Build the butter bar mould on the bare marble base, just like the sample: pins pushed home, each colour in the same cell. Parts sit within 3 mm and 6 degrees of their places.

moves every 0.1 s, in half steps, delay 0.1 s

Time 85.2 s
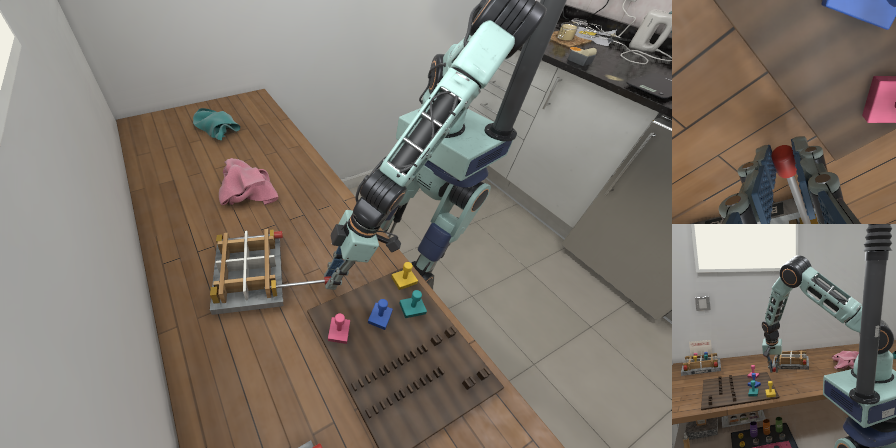C547 R494678372466594495514500401018e567551414

R443500490
R443500490
R440500492
R442500492
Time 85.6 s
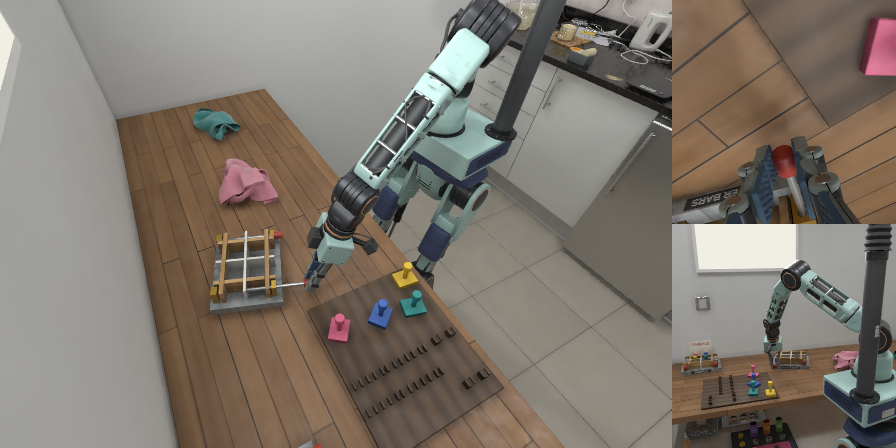C547 R481678370466594495514500401018e557555413

R448500492
R460500495
R472500495
R478500497
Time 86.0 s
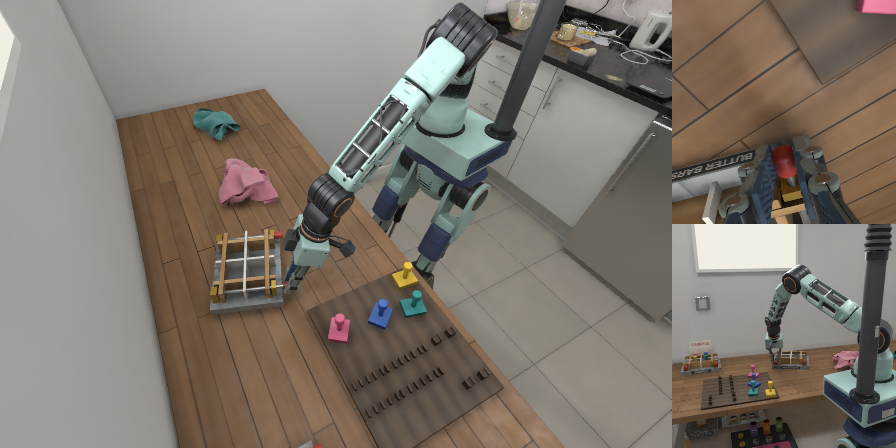C547 R471678369466594495514500401018e551558412

R480500497
R488500497
hold
hold
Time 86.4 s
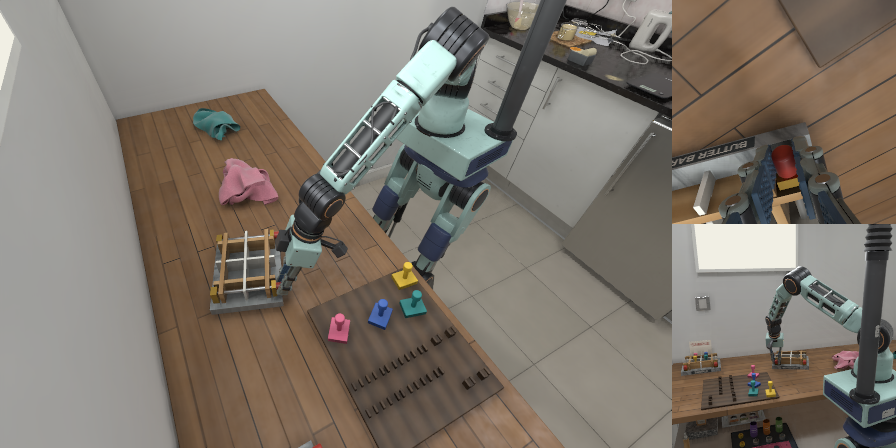C547 R468678369466594495514500401018e549559412

R500500500
hold
R500500500500500500500
hold
R498500500500500500510
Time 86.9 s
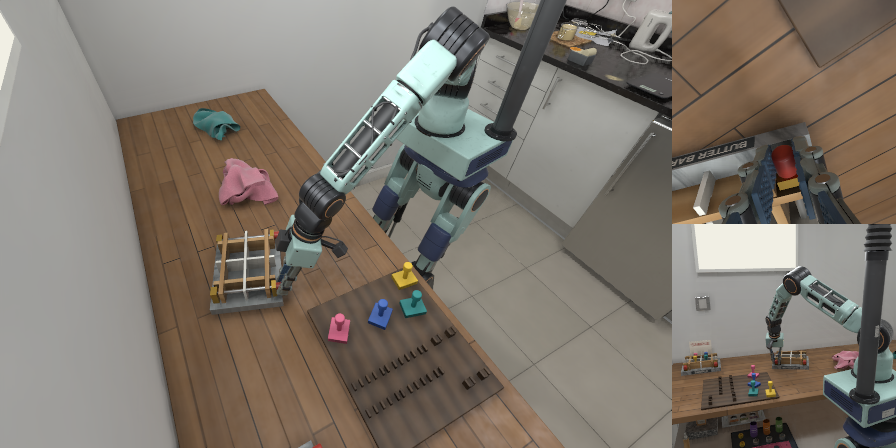C547 R468678369466594495514500401018e549559412

R498500500500500500509
hold
hold
R502494500
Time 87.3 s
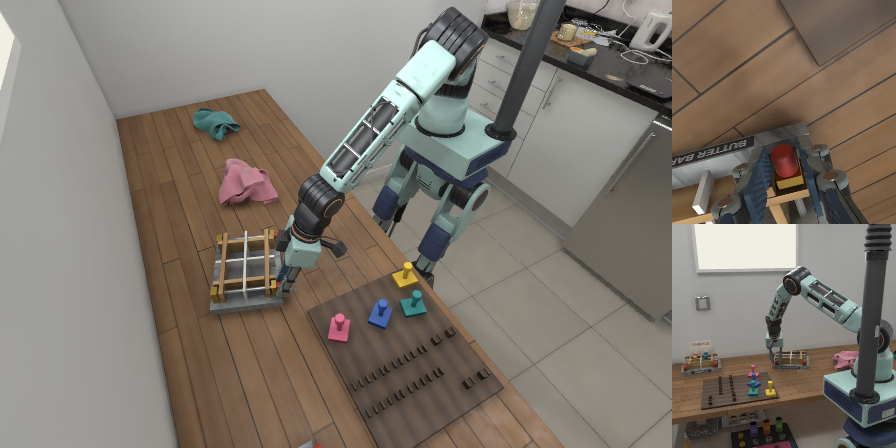C547 R468678369466594495514500401028e549559412

R502476500
R510454494500496500510
R527436484500488500500
R548432470500480500500
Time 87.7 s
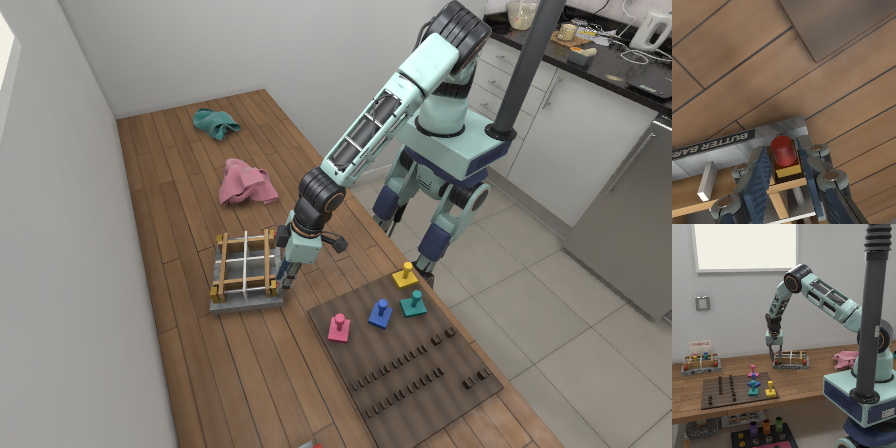C547 R470671368466594494517500401034e552553415

R568450457500470500500
R577472444500462500500
R582490439500458502500
R582498439500460502500
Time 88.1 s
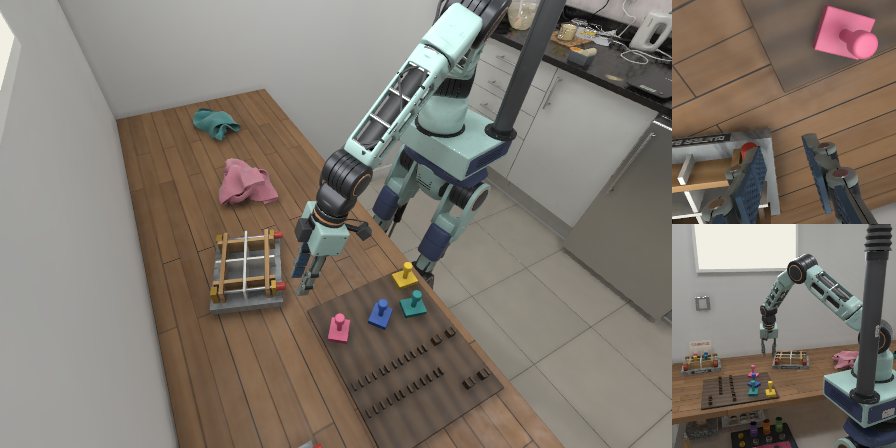C547 R485661358468594485540499409038e559546419

R575504444500462502500
R563508453498468501500
R542514469498478501500
R525514481498488501500
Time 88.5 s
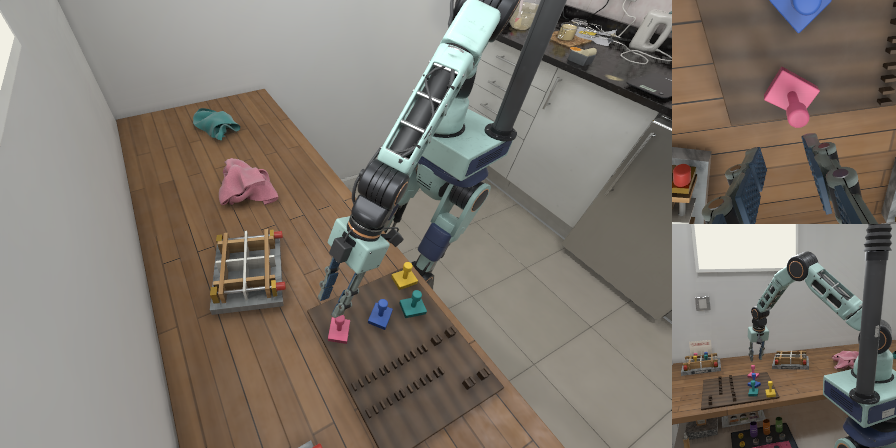C547 R500662346471593477563500422038e562545419

hold
R502502499500498500500
hold
hold
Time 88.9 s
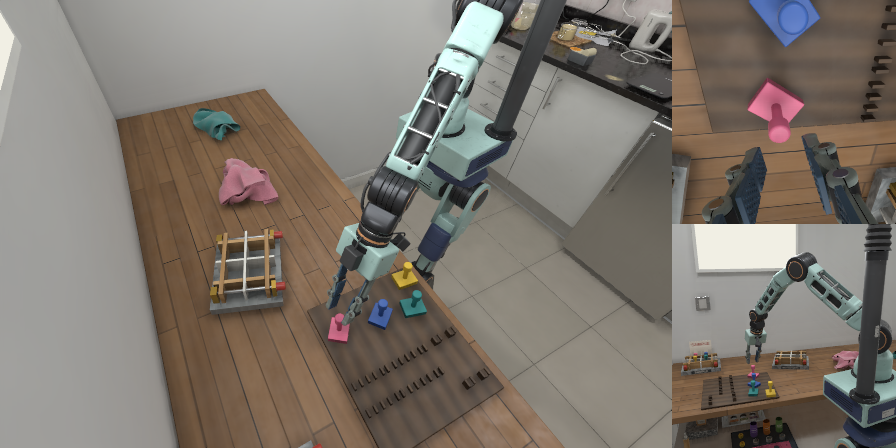C547 R502664345472593475566500425038e562545418

R500510502
R500522502
R500532502
R500534502
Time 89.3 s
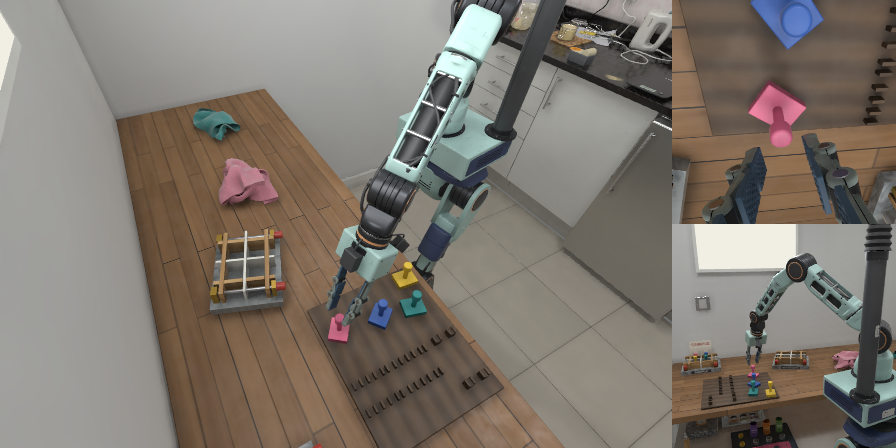C547 R502667345472593475566500425038e562547417

R500530502
R500522502
R500512500
hold
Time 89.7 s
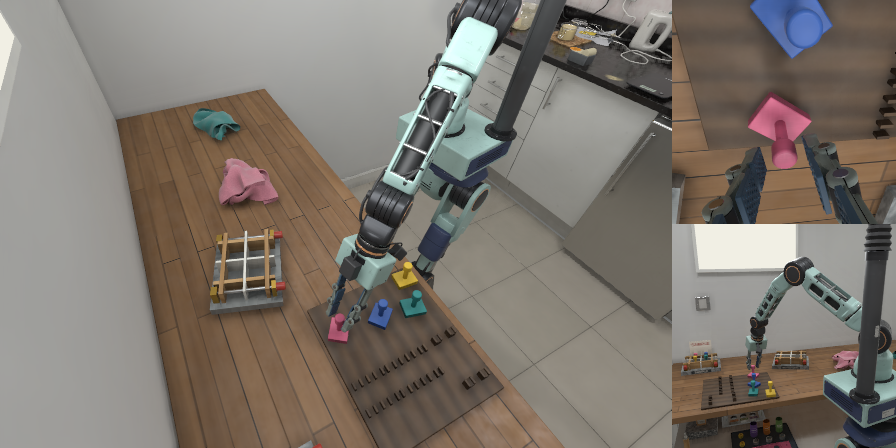C547 R502673345472593475566500425038e561550415

hold
R500500500500500500462
hold
hold
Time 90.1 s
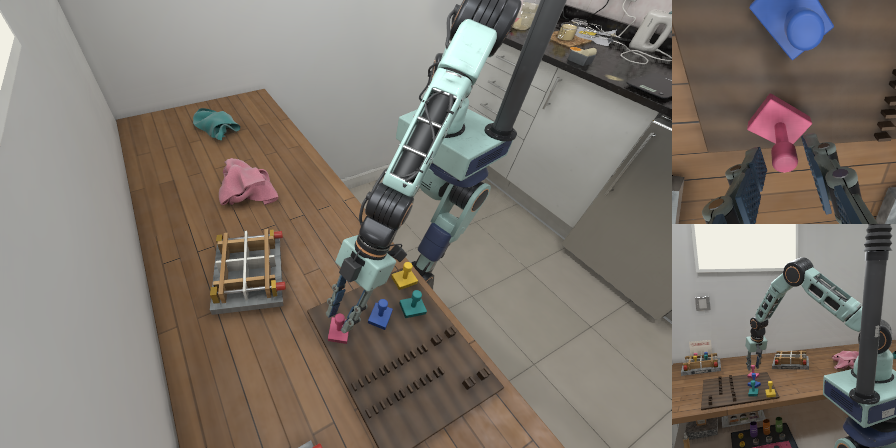C547 R502673345472593475566500425030e561550415

hold
hold
hold
hold
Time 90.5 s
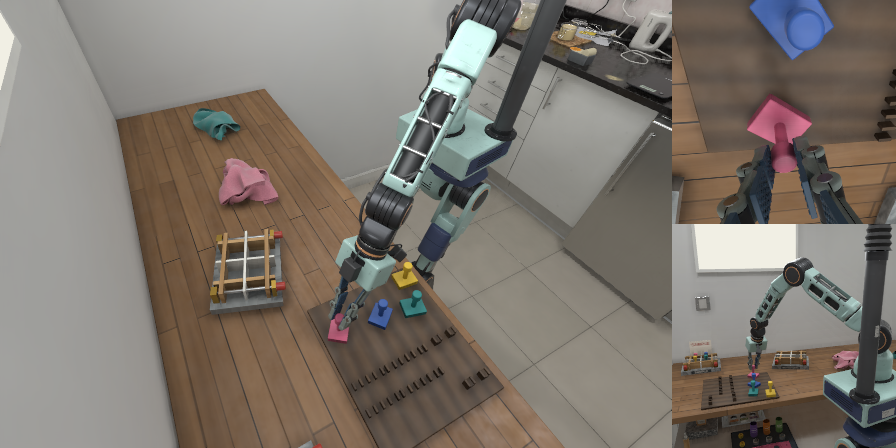C547 R502673345472593475566500425021e561550415

hold
R500480500
R498458501
R493432504
R484414508500498498500
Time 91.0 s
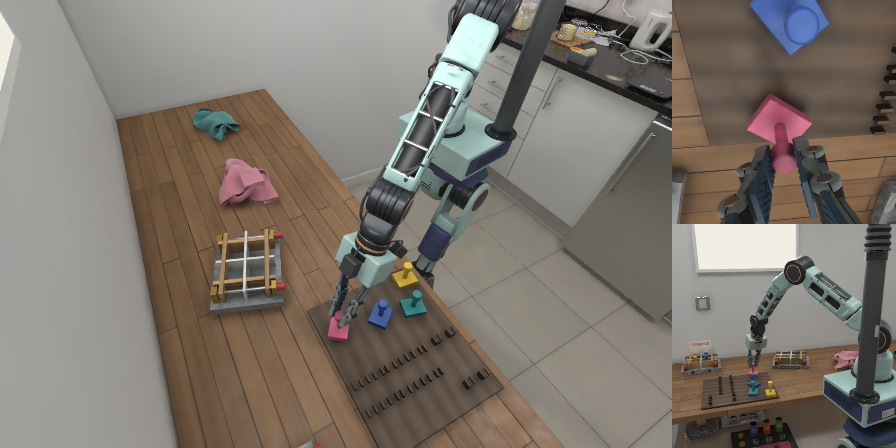C547 R502667345472593475566500425021e562545419

R465414518500494498500
R444428528500492500500
R428450536500490500500
R418468540500490498500
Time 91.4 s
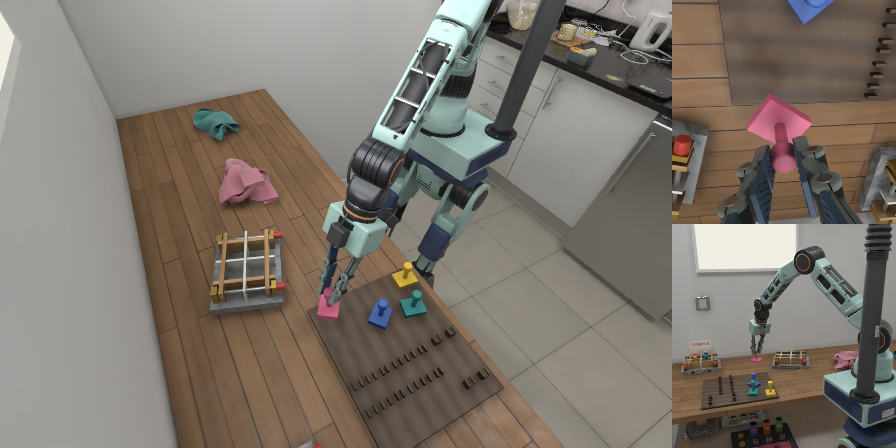C547 R490649351474593474570500429021e555538428

R412484543500488500500
R411494545500488500500
R411500547500488500500
R409500546498488500500
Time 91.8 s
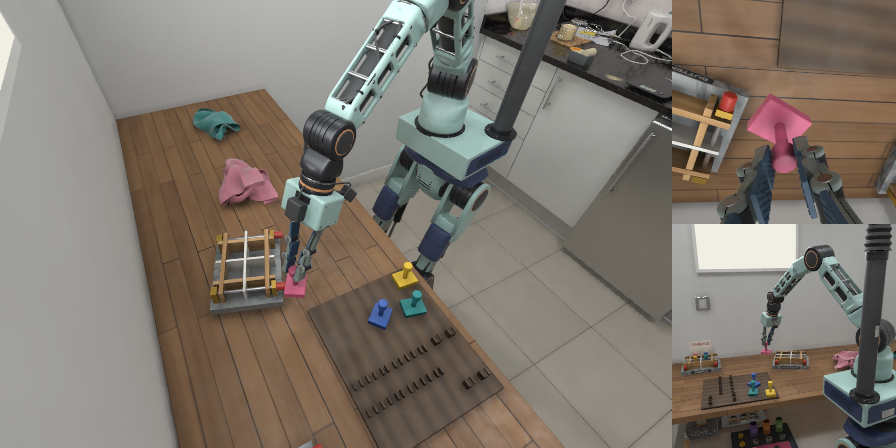C547 R473647360476593472575500434021e541538435

R411500547498488501500e443516525
R410500549500488502500
R411504545500488502500
R413514545500490500500
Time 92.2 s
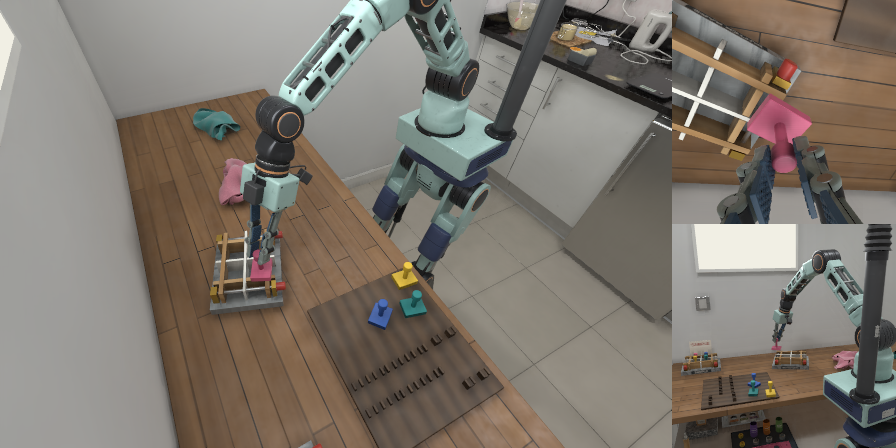C547 R453647370479593470581500442021e528543441

R427530538498490500500
R442544529498492501500
R467544517500496502500
R488534507
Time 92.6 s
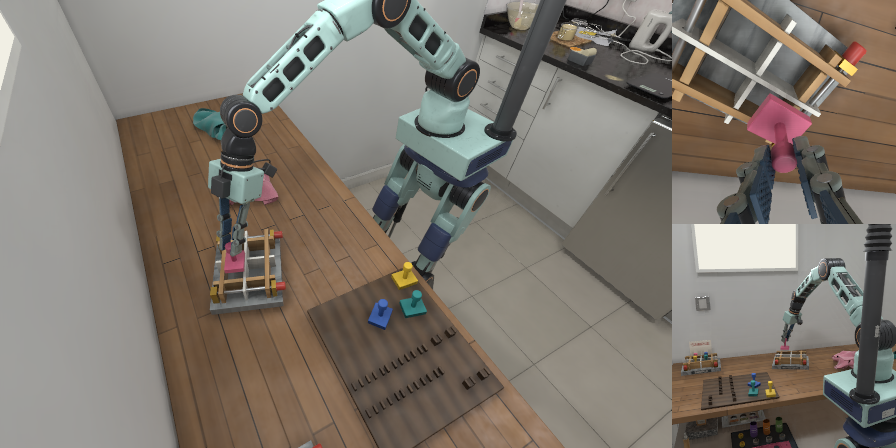C547 R438654378481593468585499448021e517551444

R498518501
hold
hold
hold
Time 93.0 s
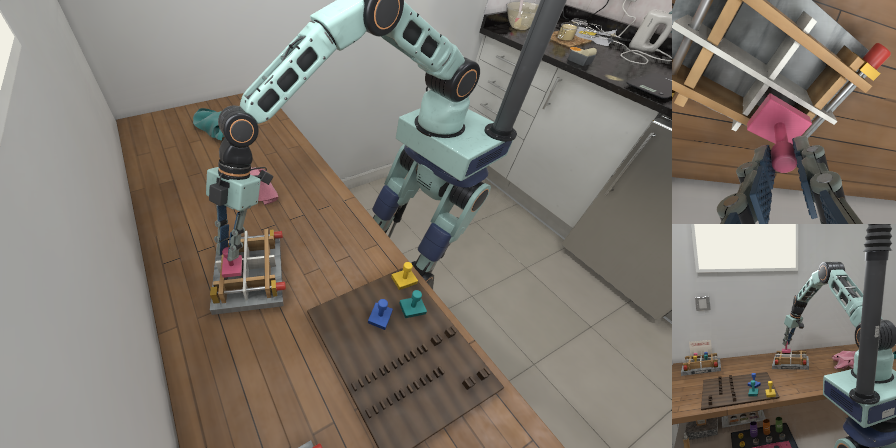C547 R438658379481593468585500448021e516552444

R500510500
R502520500500498500500
R502526500
R500524500
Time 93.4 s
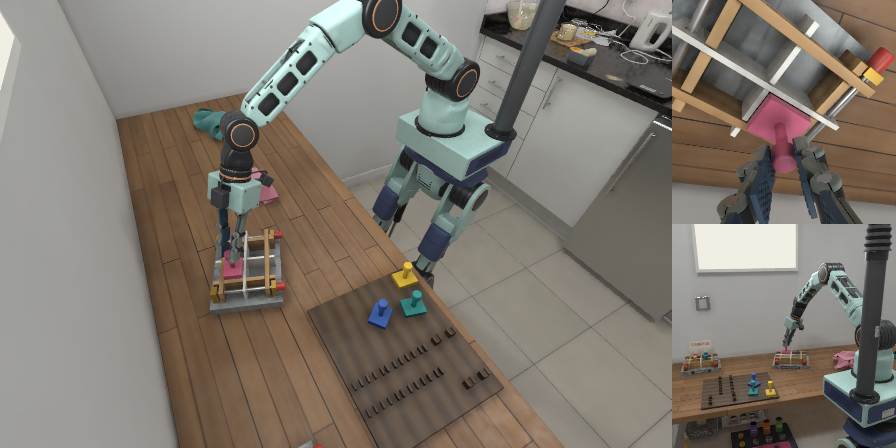C547 R438661379481593468586500449021e515554444

R500524500
R500524500
R500522500
R500520500
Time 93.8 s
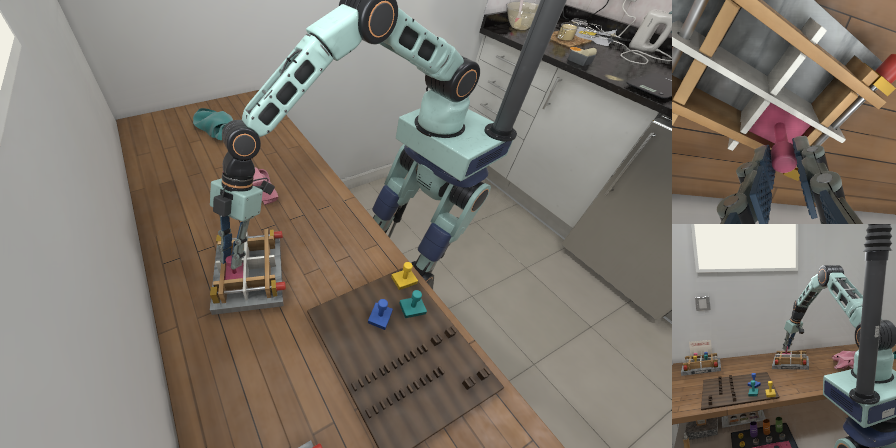C547 R438667378481593468586500449021e513556443

R500520500
R500518500
R500510500
hold
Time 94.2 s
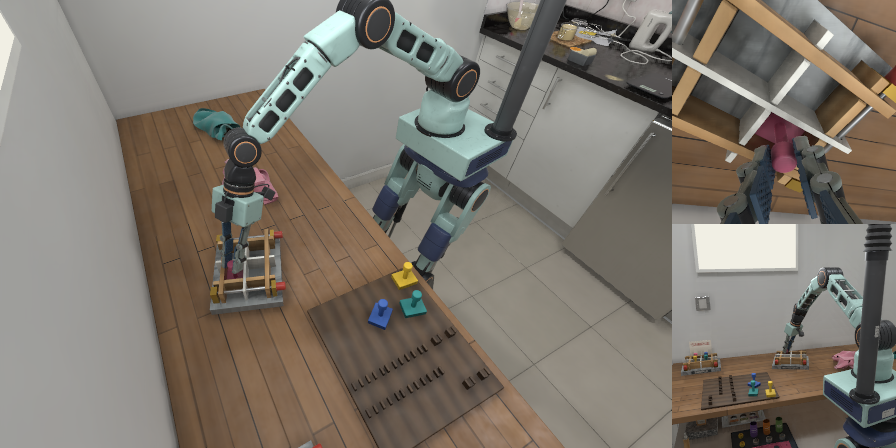C547 R438670378481593468586500449021e512558443

hold
R500502500502500499511
hold
R500502500500500500500
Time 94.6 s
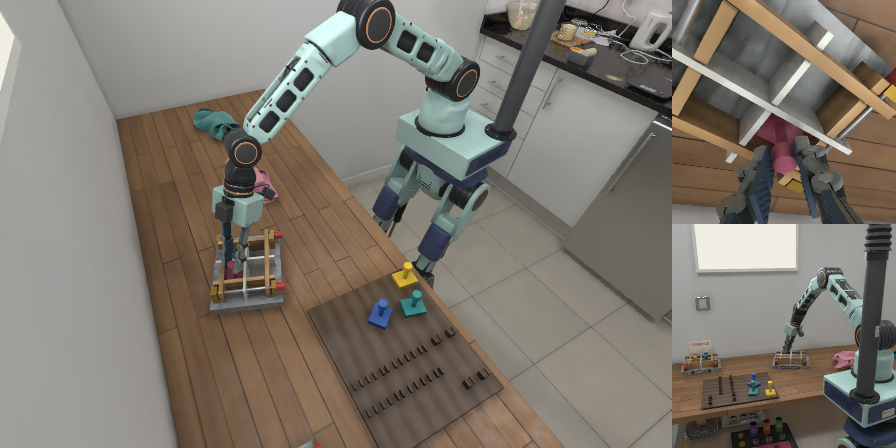C547 R438670378481593469586500449031e512558442

hold
R500488500
R502470499
R522456493500504500506
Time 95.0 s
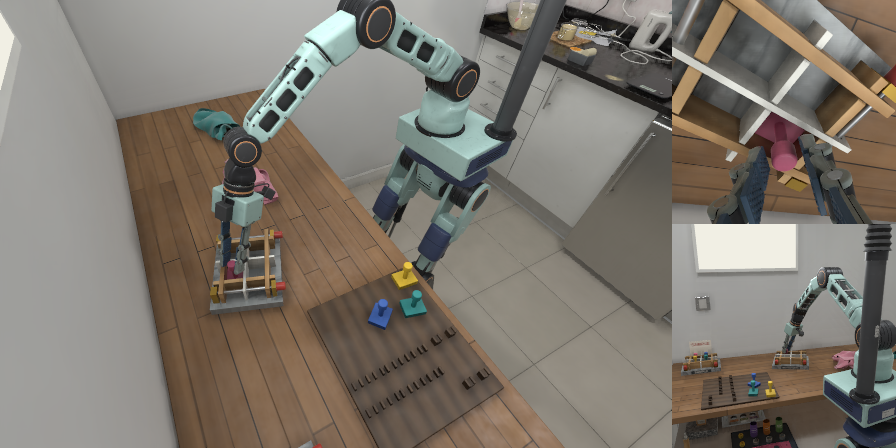C547 R438667378481593468586500449032e513556443

R557454485500508498500
R584462477502510499500
R594476475502512499500
R599488472502514499500
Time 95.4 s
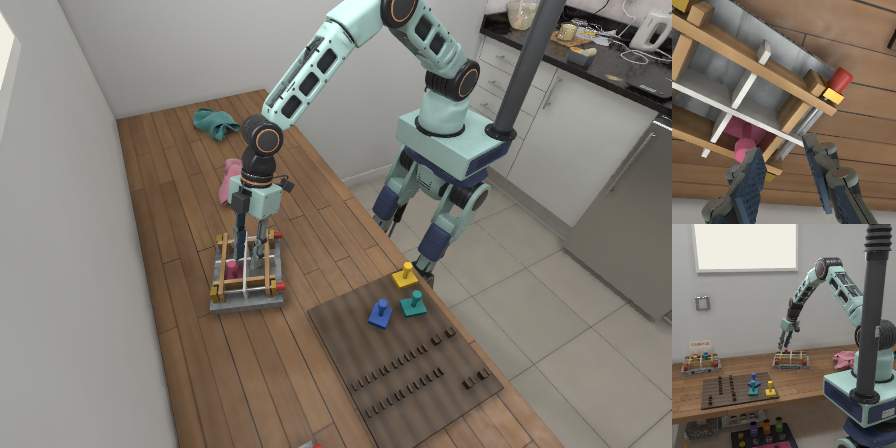C547 R454659374479593470582500442038e526545440

R599496472502514499500
R602500471500514498500
R601500473500514500500
R599500474502514500500
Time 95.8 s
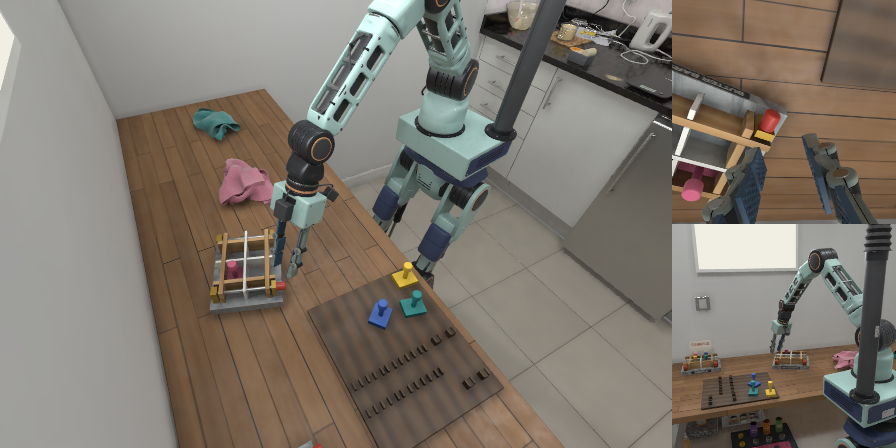C547 R476659368476593472575499434038e542538435

R601500473502514499500
R599500472502514499500
R601500475502514499500
R601502473500514500500
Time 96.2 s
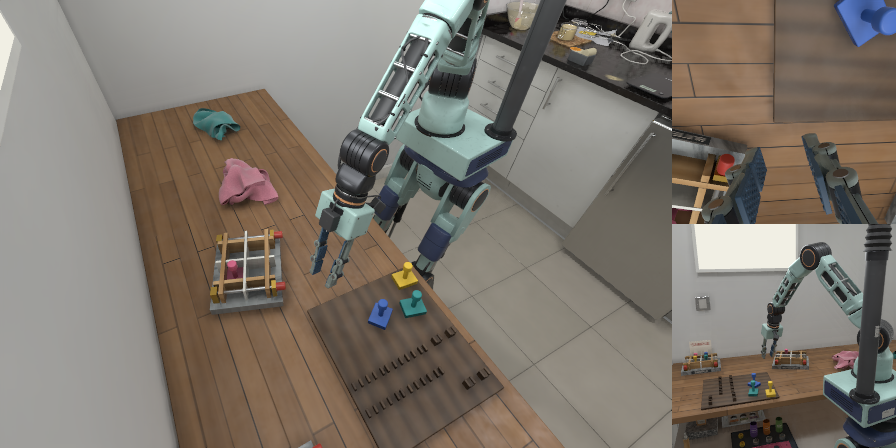C547 R499658362474594476567500426038e560536429

R599504472500512500500
R597508474500512500500
R590514476502512500500
R571518480502510500500
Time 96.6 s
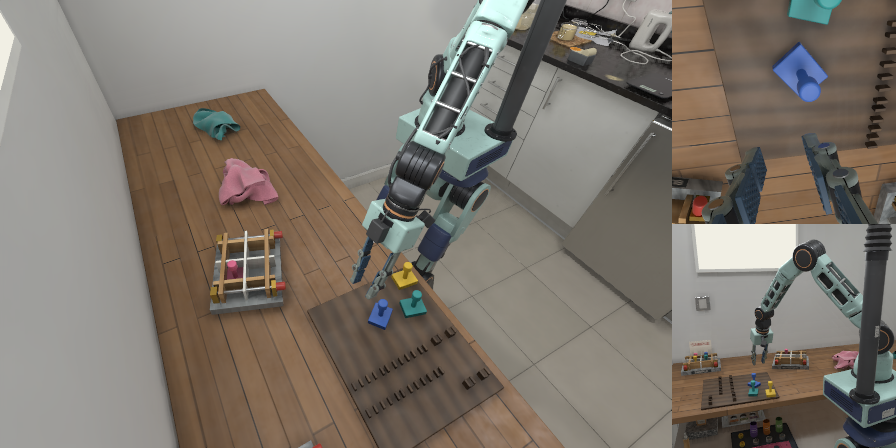C547 R522661356471594479559500419038e577537425

R544522488500506500500
R520518494
R507510498
R502502499
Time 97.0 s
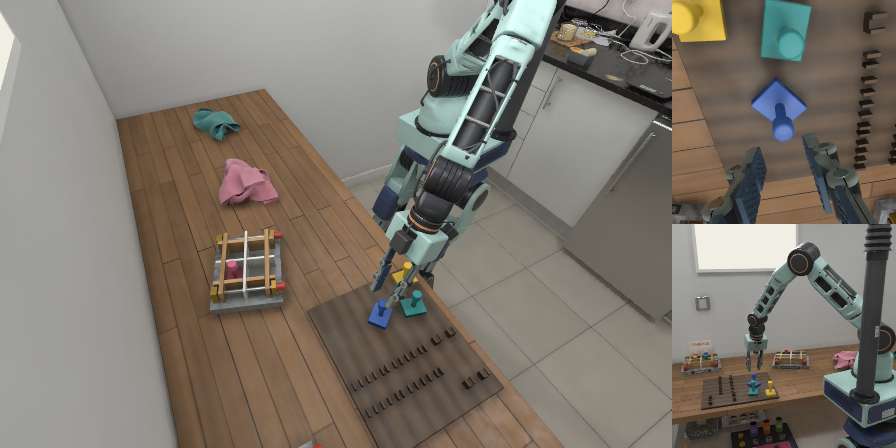C547 R526664354471593480557500418038e582539423

hold
hold
R500512500500502500500
R500524498
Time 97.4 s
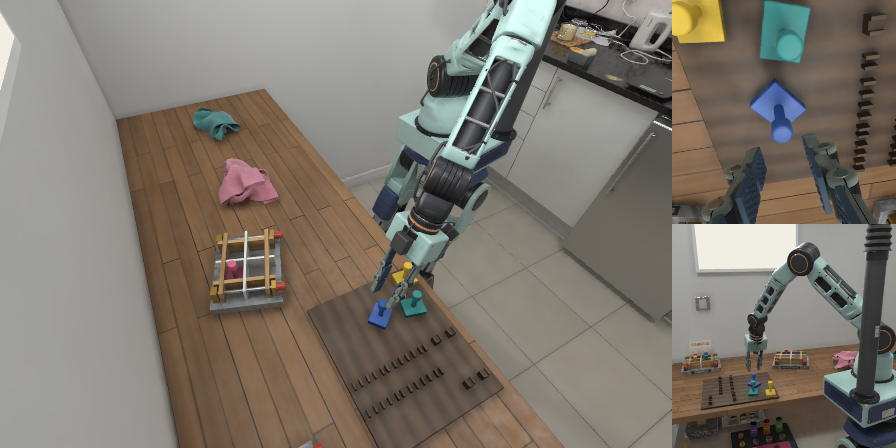C547 R526665354471593480557500418038e582540422

R500532498
R500534500
R500528500
R500522500
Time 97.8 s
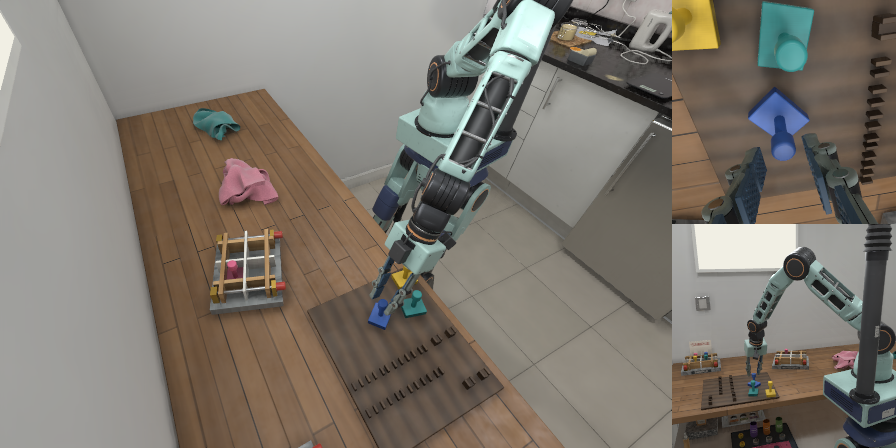C547 R526672354471593480557500418038e582543419

R500512500
hold
hold
R500498500500500500462
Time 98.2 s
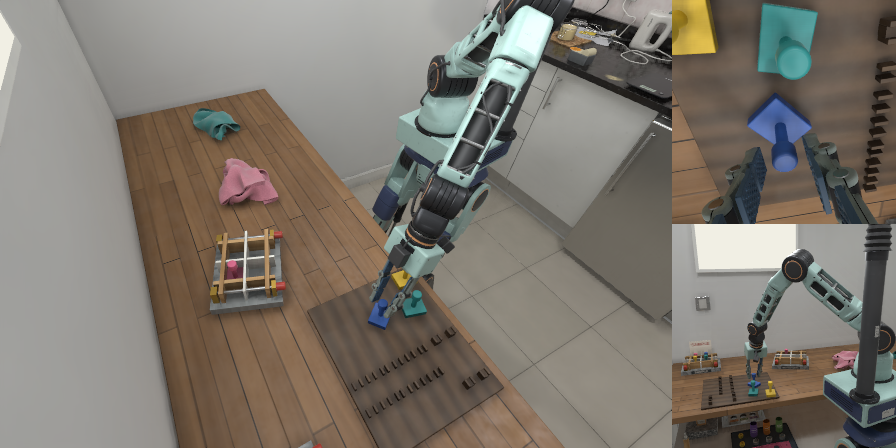C547 R526673354471593480557500418038e581544418

hold
R500500500
hold
hold
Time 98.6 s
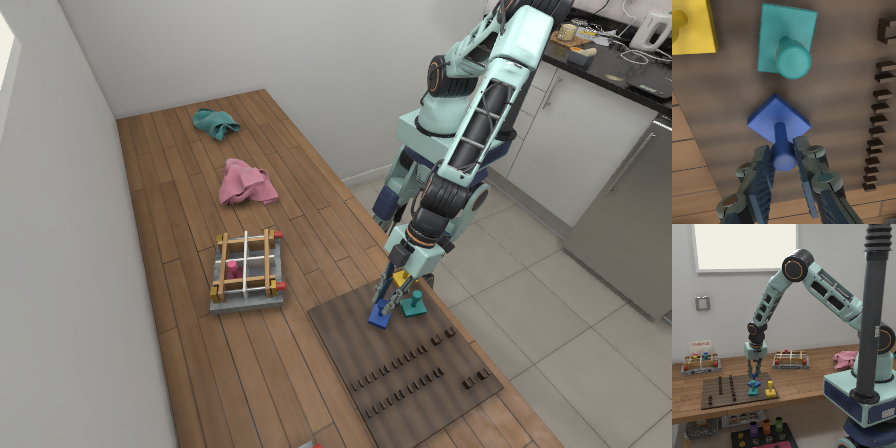C547 R526673354471593480557500418021e581544418

hold
hold
hold
R500480500
R498456501e507478520
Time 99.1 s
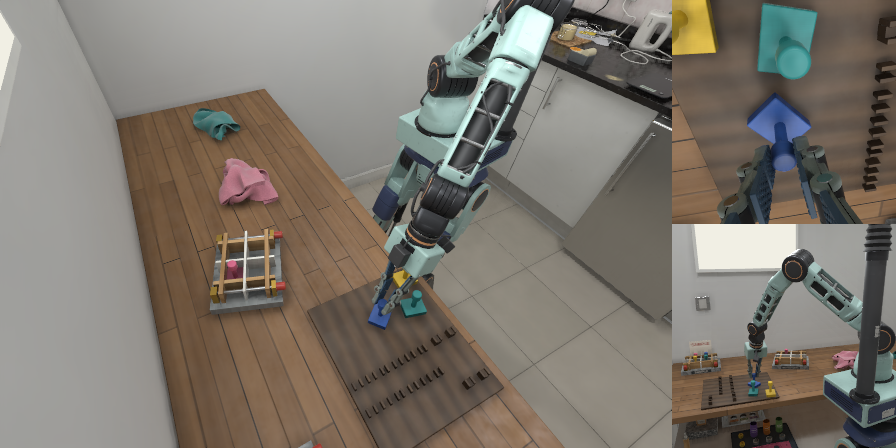C547 R526673354471593480557500418020e582543419

R491428504e504466534
R482414508500496498500e496458544
R459416517500492498500e475456545
R439428524502490499500e456460545
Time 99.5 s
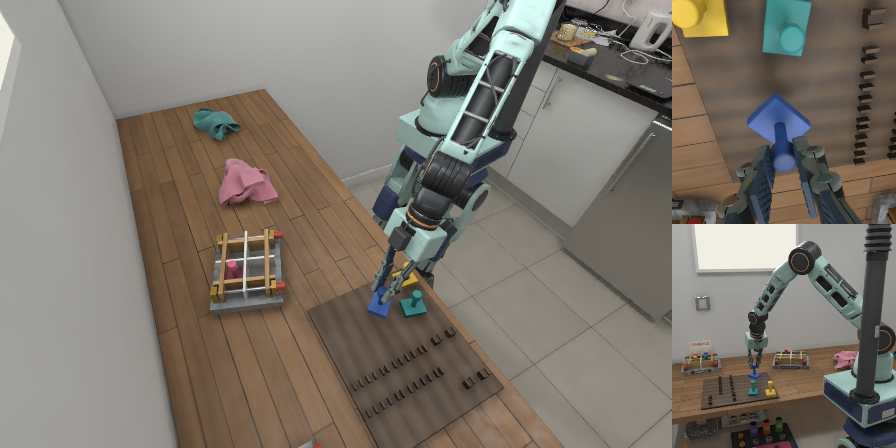C547 R523656356472594479559499419020e580534428

R422452533502486499500e442472537
R411472538500484500500
R406486539500484500500
R404494541500484500500
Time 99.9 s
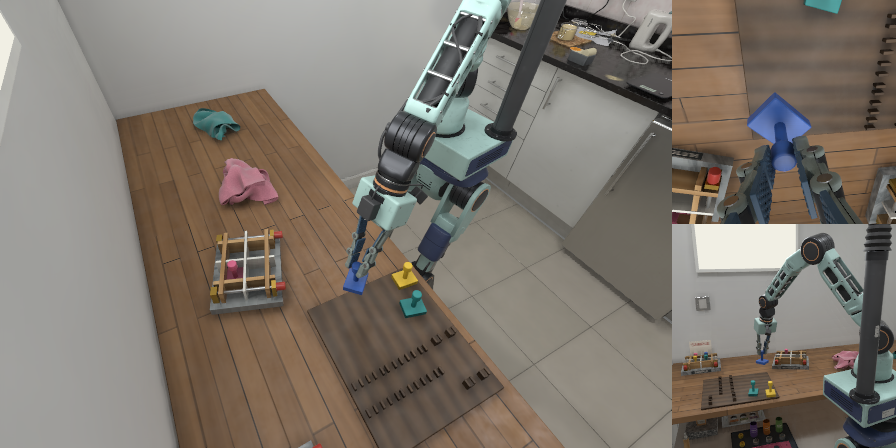C547 R505647363475594477567500426020e566530435

R404500541500482500500
R404500541500482500500
R406500541500484500500
R403500543498484500500
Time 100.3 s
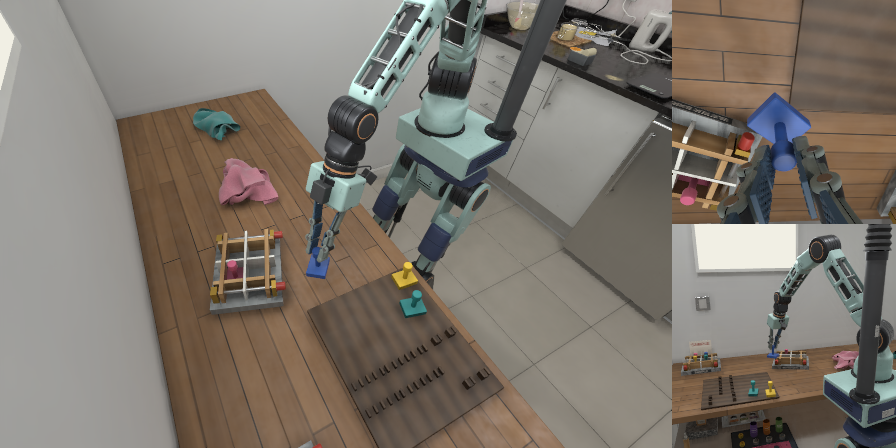C547 R482647374479594474577500436020e550531440

R404500541498482500500
R406500541498482501500
R406500541500484502500
R406500541500484502500
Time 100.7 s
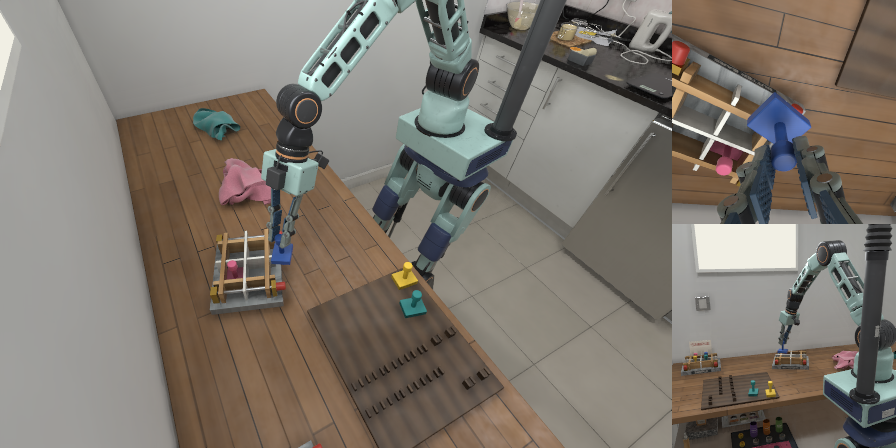C547 R463647382482594471584499446020e534535446

R404504541498482501500
R406510539498484501500
R419528536498486501500
R438544528498488501500e447548506
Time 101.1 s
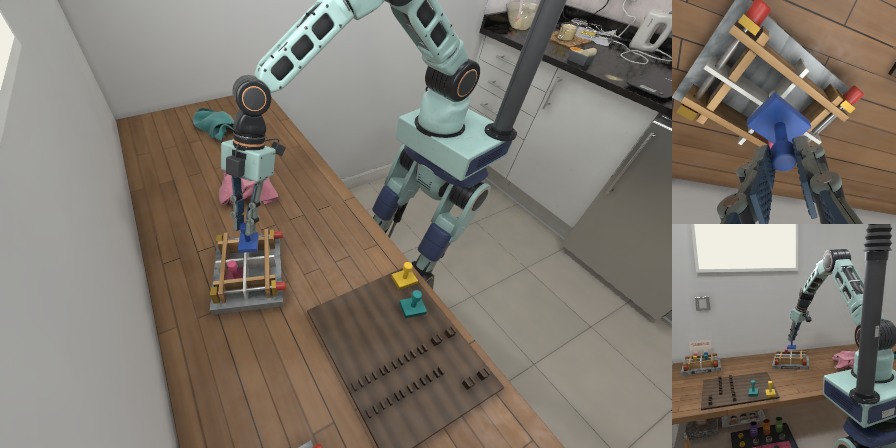C547 R442648391486594468590499457020e519544451

R461546515e465538500
R485536505
R498518501
hold
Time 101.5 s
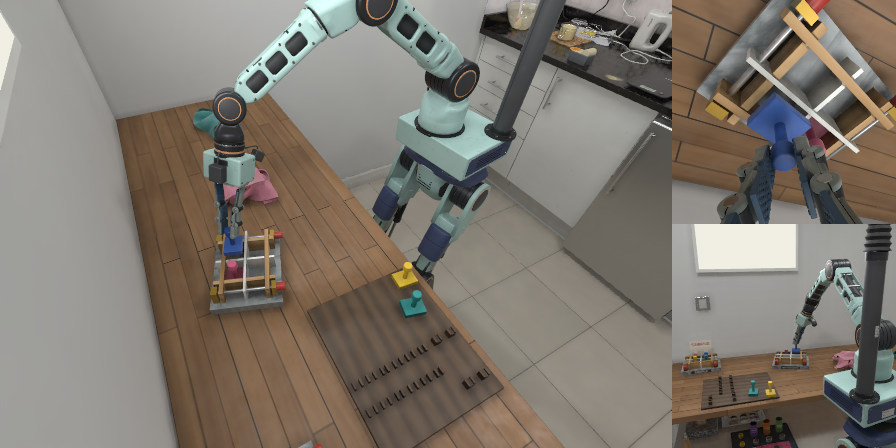C547 R435657394487593467592499461020e514550451

hold
R502508499502500500500
R503520497
R501524496
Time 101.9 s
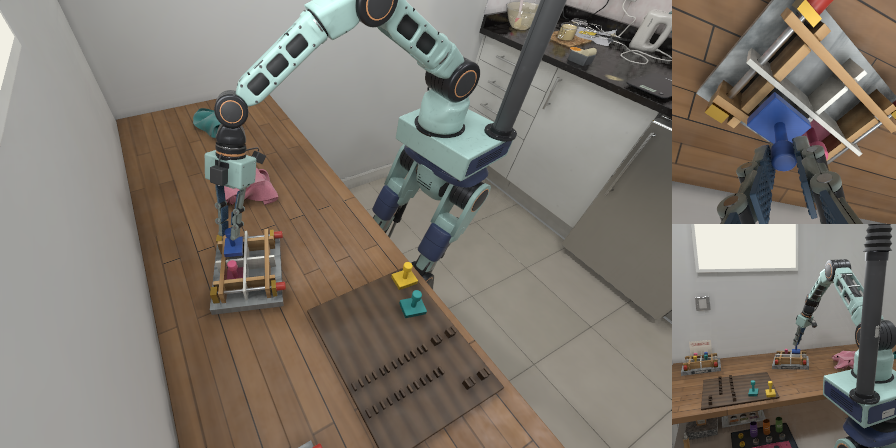C547 R436659394486594468592500461020e514551450

R500524500
R500522502
R500524500
R500522500
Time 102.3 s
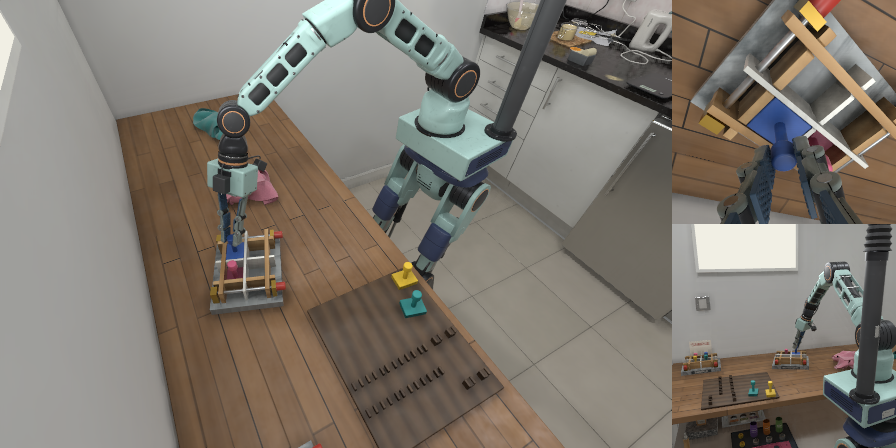C547 R436664393486594468592500461020e512553449

R500520500
R500518500
R500518500
R500510500
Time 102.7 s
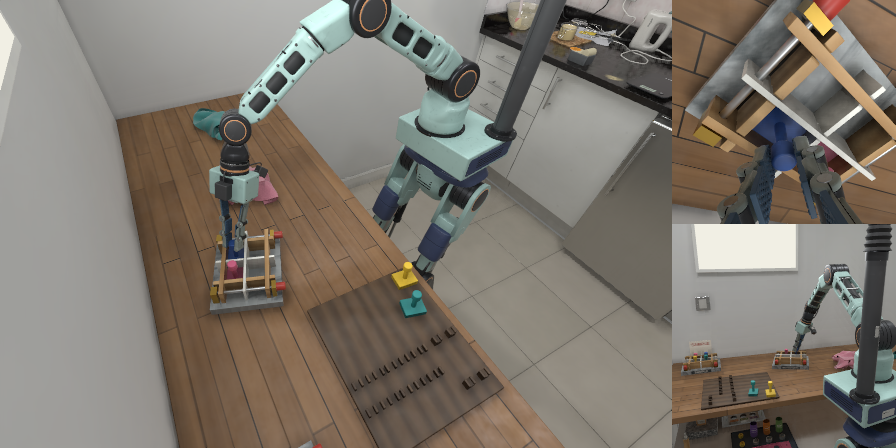C547 R436669393486594468592500461020e510555449

hold
hold
R500502500500500500511
hold
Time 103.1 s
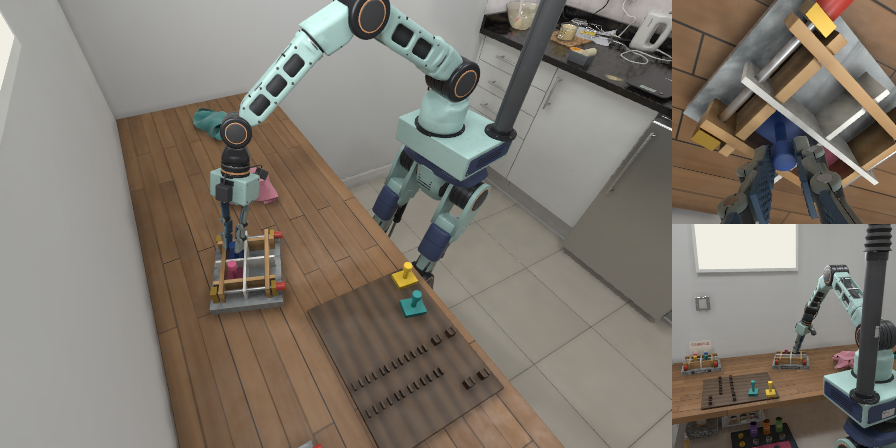C547 R436669393486594468592500461021e510555449

hold
hold
R502488500
R504468499500498500500
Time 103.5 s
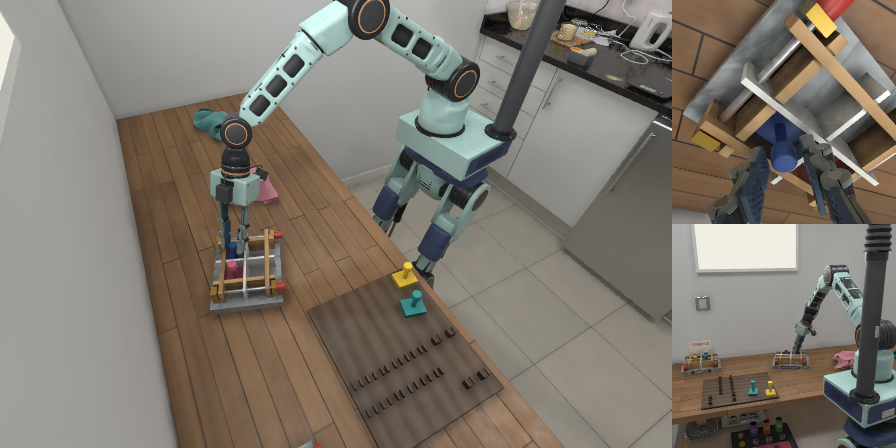C547 R436670393486594468592500461032e511555449

R526456496502494500506
R562456492502488499500
R591462489502484499500
R603476490504480499500
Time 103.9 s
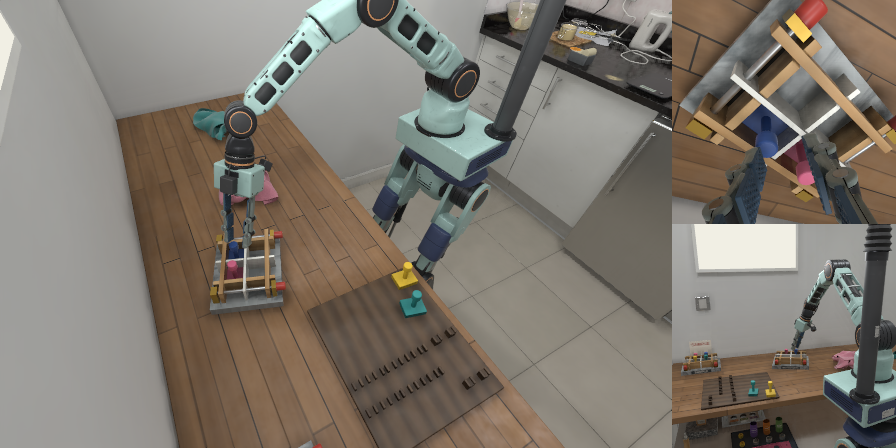C547 R445661392488594468594500467038e519545451

R606490488504480499500
R608498487502480499500
R608500489502478499500
R608500487502478499500
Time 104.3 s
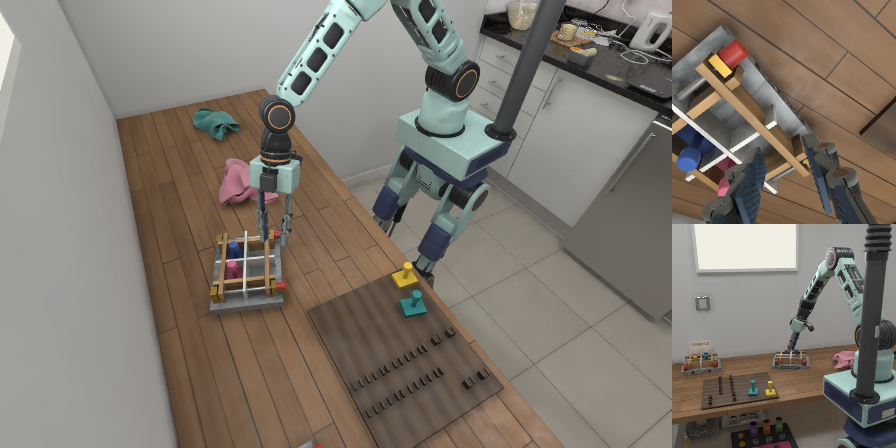C547 R468658390493594468598501481038e529535453

R606500486500480498500
R608500489500480498500
R608500489502478499500
R606500488502478499500
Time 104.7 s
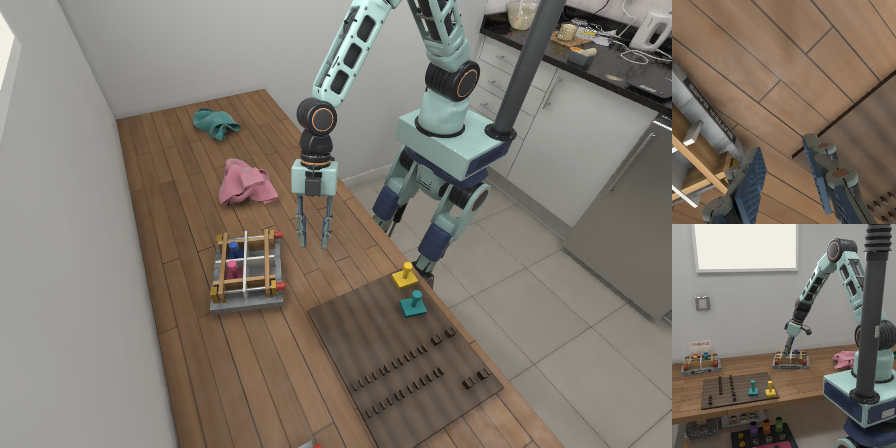C547 R492658387498595468600501497038e537529454

R608500487501480496500
R606500488500480498500
R608500489500480498500
R608502487499480498500
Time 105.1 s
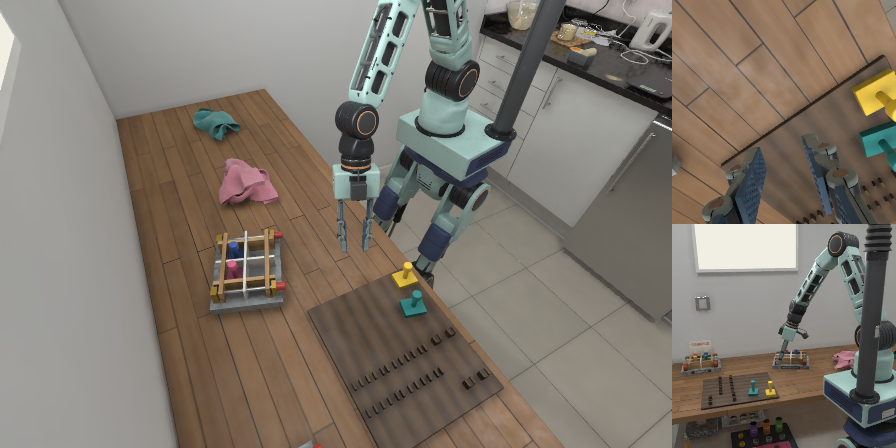C547 R516659384503595469599501513038e545525455

R604508488499480498500
R595514490499480498500
R578518492499484498500
R548522495500490498500
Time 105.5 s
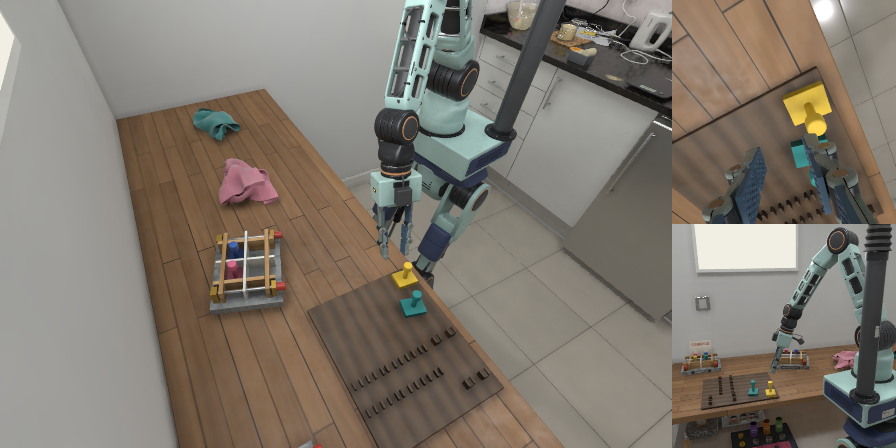C547 R538661382509595469596500528038e549525453

R524518495
hold
R502502500
hold
